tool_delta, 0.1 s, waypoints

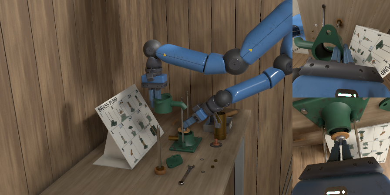R 150 610 1639, -74 60 30, -37 0 -93, 12. L 12 436 1424, 0 100 0, -93 0 37, 11. Base. Camera 1497, -2 27 96, 100 6 0

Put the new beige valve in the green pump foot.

R501499499499501500488 L499499497501500500489 B500500500
